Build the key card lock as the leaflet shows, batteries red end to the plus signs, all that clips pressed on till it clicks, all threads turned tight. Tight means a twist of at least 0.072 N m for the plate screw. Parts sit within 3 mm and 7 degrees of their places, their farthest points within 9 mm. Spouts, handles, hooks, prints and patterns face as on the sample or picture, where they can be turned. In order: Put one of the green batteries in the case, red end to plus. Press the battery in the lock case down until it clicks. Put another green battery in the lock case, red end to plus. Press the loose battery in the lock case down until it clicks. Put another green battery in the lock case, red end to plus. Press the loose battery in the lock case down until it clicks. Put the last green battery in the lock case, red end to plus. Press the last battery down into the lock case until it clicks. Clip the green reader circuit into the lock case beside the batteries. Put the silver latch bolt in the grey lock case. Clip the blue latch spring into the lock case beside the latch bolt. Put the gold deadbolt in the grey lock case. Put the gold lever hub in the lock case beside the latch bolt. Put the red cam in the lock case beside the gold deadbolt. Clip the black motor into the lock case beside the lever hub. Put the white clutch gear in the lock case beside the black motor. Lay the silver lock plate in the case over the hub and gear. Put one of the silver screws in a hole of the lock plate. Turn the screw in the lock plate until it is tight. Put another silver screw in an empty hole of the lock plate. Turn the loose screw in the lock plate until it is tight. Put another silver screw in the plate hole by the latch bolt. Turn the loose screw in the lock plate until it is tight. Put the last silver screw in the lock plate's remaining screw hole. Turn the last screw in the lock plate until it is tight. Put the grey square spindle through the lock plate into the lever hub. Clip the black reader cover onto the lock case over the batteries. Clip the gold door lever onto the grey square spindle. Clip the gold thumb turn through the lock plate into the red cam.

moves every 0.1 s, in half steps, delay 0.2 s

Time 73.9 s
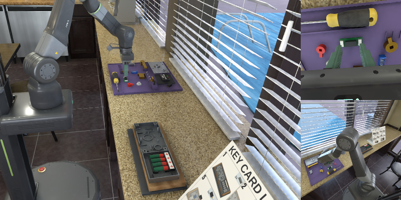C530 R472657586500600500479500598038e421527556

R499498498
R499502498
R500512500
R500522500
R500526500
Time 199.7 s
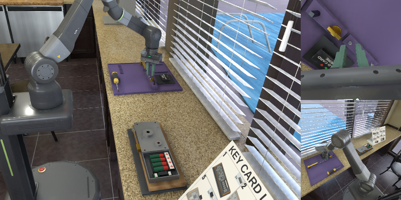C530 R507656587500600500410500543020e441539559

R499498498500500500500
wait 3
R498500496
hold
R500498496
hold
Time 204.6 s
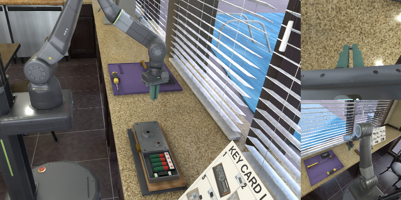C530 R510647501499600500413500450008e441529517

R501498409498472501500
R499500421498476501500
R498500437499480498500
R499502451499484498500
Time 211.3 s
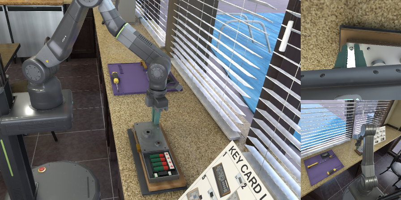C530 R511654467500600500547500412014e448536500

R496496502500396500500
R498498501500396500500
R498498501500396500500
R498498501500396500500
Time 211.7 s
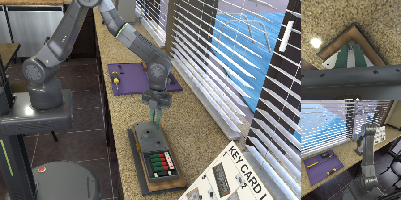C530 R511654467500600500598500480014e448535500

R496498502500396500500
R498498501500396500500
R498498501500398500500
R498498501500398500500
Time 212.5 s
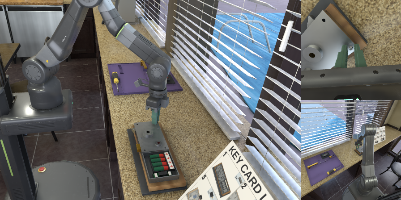C530 R511654467500600500523500597014e448535500

R498498501500396500500
R496498502500396500500
R496498502500396500500
R498498501500396500500
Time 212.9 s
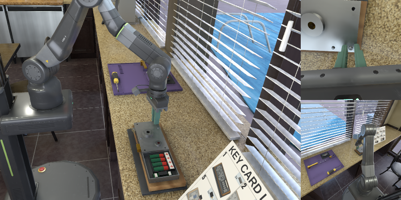C530 R511654467500600500448500585014e448536500

R499498503500396500500
R499498503500398500500
R498498501499398498500
R498498501499396498500
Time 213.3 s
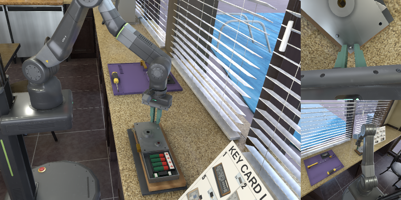C530 R511654467499600500403499524014e448536500

R496498502500396500500
R496498502500396500500
R498498501500396500500
R498498501500404500500
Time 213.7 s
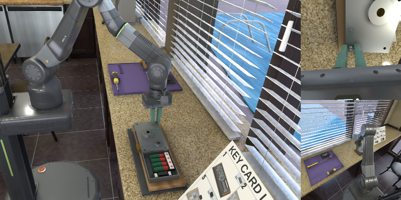C530 R511654467500600500413500450014e448536500

R498498501500440500500
R498498501500478500500
hold
hold
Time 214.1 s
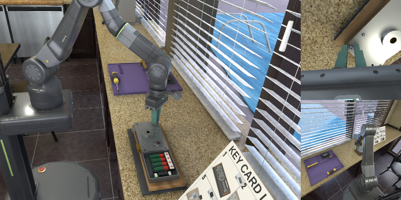C530 R511654467500600500453500412014e448536500

R496498502500502500486
R496498502500512500500
R498498501499550498500
R498498501499588498500
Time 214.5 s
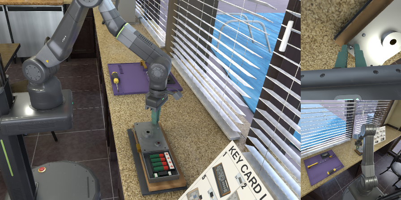C530 R511654467499600500450500413014e448536500

R498498501500606500500
R498498501500610500500
R498498501500612500500
R498498501500612500500
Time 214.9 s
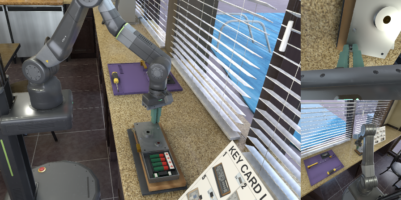C530 R511654467500600500405500468007e448536500

R496498502500612500500
R496498502500610500500
R496498502498610501500
R496498502498612501500
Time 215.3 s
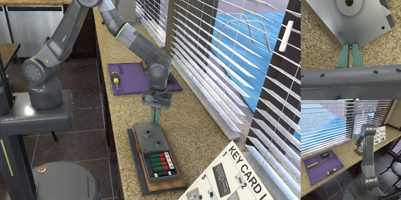C530 R511654467500600500413500548007e448535500

R496498502500612500500
R496498502500610500500
R496498502500610500500
R496498502500612500500
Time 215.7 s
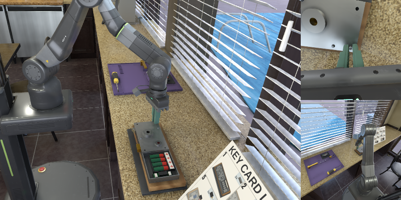C530 R511654467500600500477500597007e448535500

R496498502500612500500
R496498502500612500500
R496498502500612500500
R496498502500610500500
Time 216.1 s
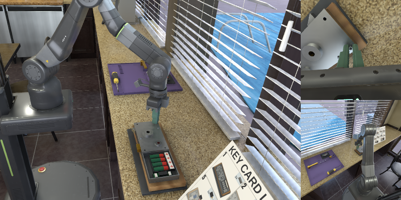C530 R511654467500600500556500583007e448535500

R497498504500610500500
R497498504500612500500
R497498504502612499500
R497498504502610499500
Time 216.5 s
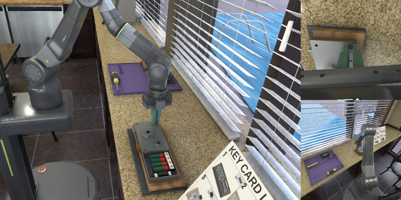C530 R511654467500600500599500514007e448536500

R497498504500610500500
R497498504500612500500
R497498504500612500500
R497498504500610500500
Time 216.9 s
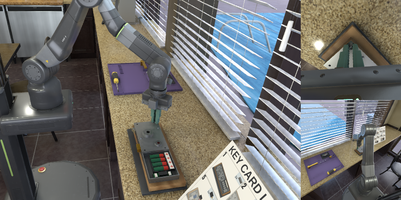C530 R511654467500600500578500437007e448536500

R497498504500610500500
R499498503500604500500
R499498503500566500500
R499498503499524498500
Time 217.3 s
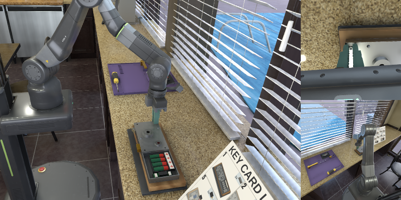C530 R511654467500600500517500401007e448536500

hold
hold
R499498503500496500510
R499498503500488500507
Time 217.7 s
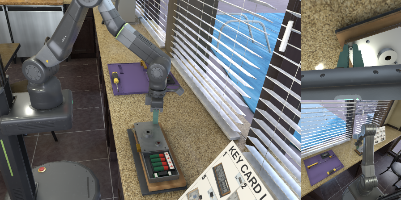C530 R511654467500600500497500400007e448536500

R499498503500450500500
R496498502500410500500
R496498502500392500500
R498498501500390500500
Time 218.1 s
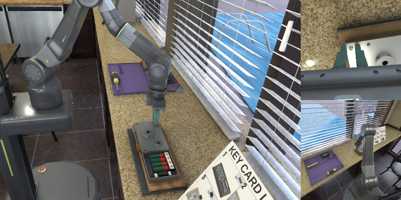C530 R511654467500600500523500403017e448536500

R498498501500390500500
R498498501500388500500
R496498502502388499500
R498498501502390499500
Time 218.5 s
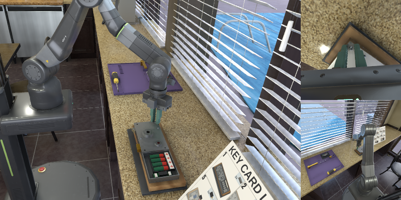C530 R511654467500600500592500460014e448536500

R498498501500390500500
R498498501500388500500
R496498502500388500500
R496498502500390500500
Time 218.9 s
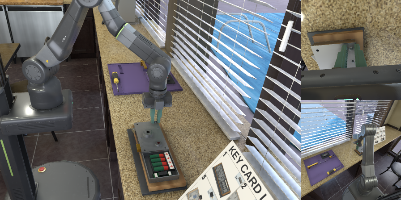C530 R511654467500600500595500530014e448536500

R498498501500390500500
R498498501500388500500
R498500501500388500500
R496498502500390500500
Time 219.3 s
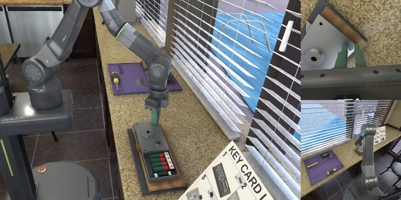C530 R511654467500600500532500595014e448536500

R498498501500390500500
R498498501499388498500
R498498501499388498500
R496498502500390500500
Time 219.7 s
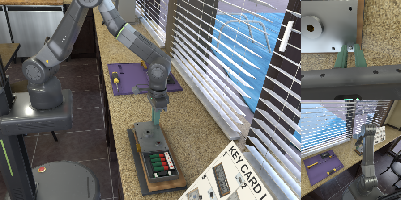C530 R511654467500600500462500592014e448536500

R496498502500390500500
R498498501500388500500
R498498501500388500500
R498498501500390500500
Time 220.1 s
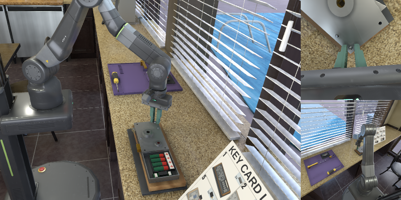C530 R511654467500600500406500534014e448536500

R496498502500390500500
R496498502500388500500
R498498501500388500500
R498498501500396500500
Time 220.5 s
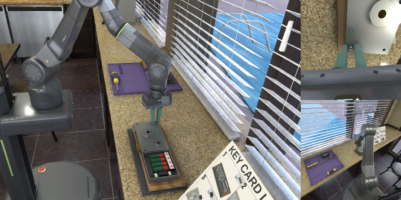C530 R511654467499600500417500445014e448536500

R498498501500436500500
R498498501500476500500
hold
hold
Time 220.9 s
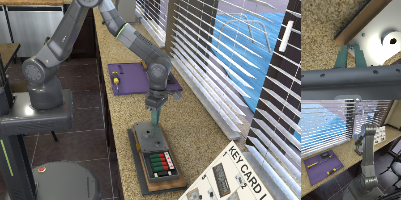C530 R511654467499600500453499412014e448536500

R497498504499504498486
R497498504499514498500
R498498501500550500500
R498498501500588500500
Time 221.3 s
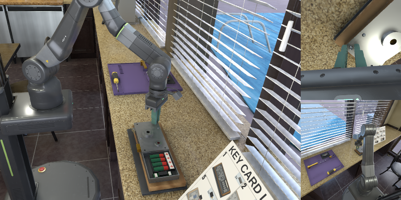C530 R511654467500600499450499413014e448535500

R498500501500606500500
R496500502500610500500
R496500502500612500500
R496500502500612500500
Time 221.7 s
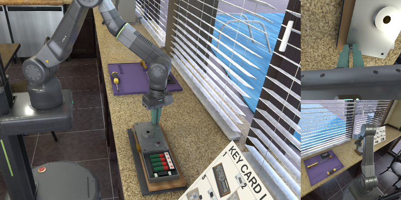C530 R511654467499600500405499468008e448536500

R496500502500612500500
R496500502500610500500
R496500502500610500500
R496500502500612500500
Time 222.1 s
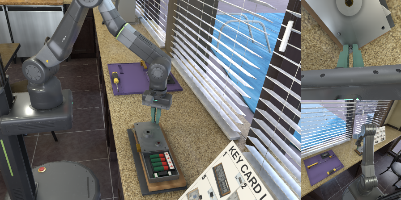C530 R511654467500600500413500549008e448536500

R496500502500612500500
R496500502500610500500
R496500502500610500500
R496500502500612500500
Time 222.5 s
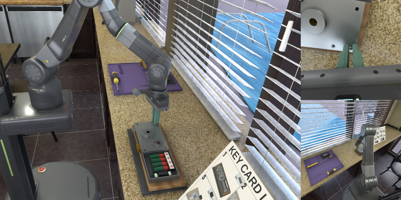C530 R511654467500600500477500597008e448536500

R496500502500612500500
R496500502500612500500
R496500502500610500500
R497500504500610500500
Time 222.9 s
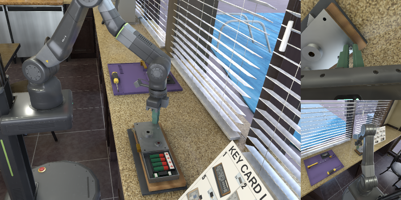C530 R511654467500600500548500588008e448535500

R497500504500612500500
R497500504500612500500
R497500504502610499500
R496500502502610499500
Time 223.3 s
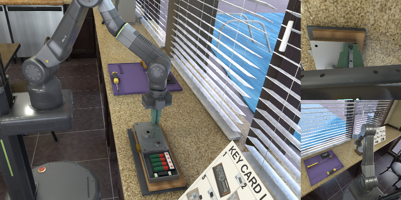C530 R511654467500600499599500514008e448536500

R496500502500612500500
R497498504500612500500
R497498504500612500500
R497500504500610500500
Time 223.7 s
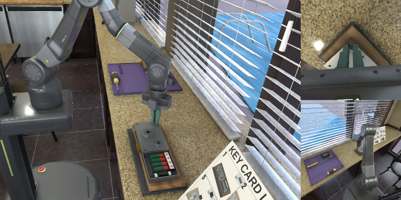C530 R511654467500600500583500445008e448535500

R497498504500610500500
R496498502500604500500
R496498502500566500500
hold
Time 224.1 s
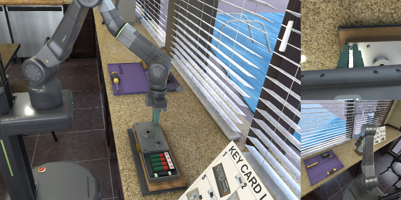C530 R511654467500600500516500401008e448536500

hold
R497498504500500500500
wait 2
R498498501500496500510
R498498501500488500507
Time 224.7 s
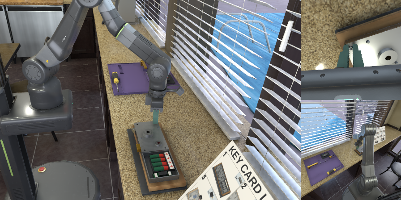C530 R511654467500600500496500400008e448536500

R498498501500452500500
R499498503500416500500
R497498504500400500500
R496498502500396500500
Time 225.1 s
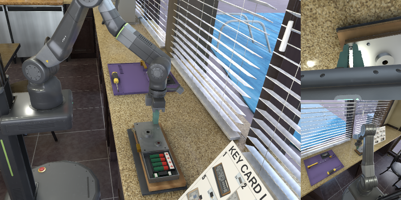C530 R511654467500600500521500402013e448536500

R498498501500396500500
R498498501500396500500
R498498501500396500500
R498498501500396500500
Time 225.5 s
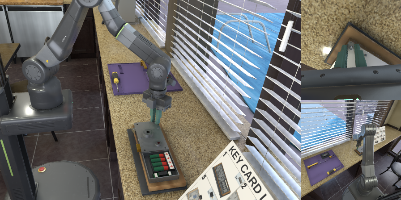C530 R511654467500600500583500444015e448536500

R498498501500396500500
R498498501500396500500
R498498501500398500500
R498498501500398500500
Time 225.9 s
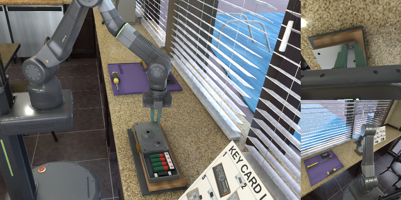C530 R511654467500600500596500528015e448536500

R496500502500396500500
R496500502500396500500
R498498501500396500500
R498498501500396500500
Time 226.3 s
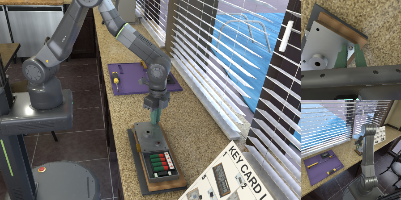C530 R511654467500600500558500582015e448536500

R498498501500396500500
R496498502500396500500
R496498502500396500500
R498498501500396500500
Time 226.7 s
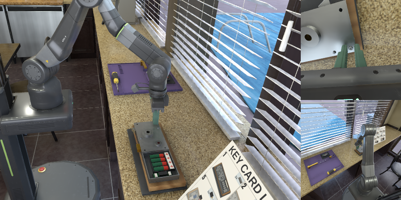C530 R511654467500600500484500599015e448536500

R498498501500398500500
R498498501500398500500
R496498502500396500500
R496498502499396498500
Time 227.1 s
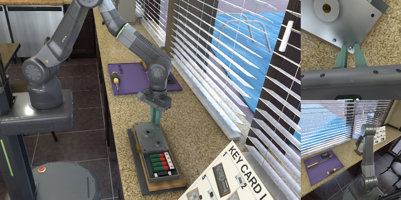C530 R511654467500600500420499560015e448536500

R498498501499396498500
R498498501500396500500
R499498503500396500500
R499498503500396500500
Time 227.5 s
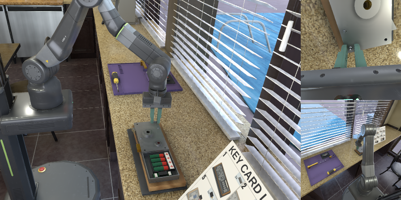C530 R511654467500600500403500477015e448536500

R496498502500396500500
R496498502500404500500
R498498501499440498500
R498498501499478498500
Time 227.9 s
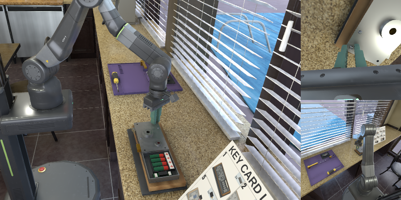C530 R511654467499600500445500416015e448536500

hold
hold
R498498501500502500486
R498498501500512500500
R498498501500550500500
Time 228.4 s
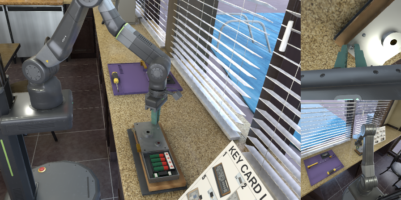C530 R511654467500600500454500411015e448536500

R498498501500588500500
R496498502500608500500
R496498502500612500500
R496498502500610500500
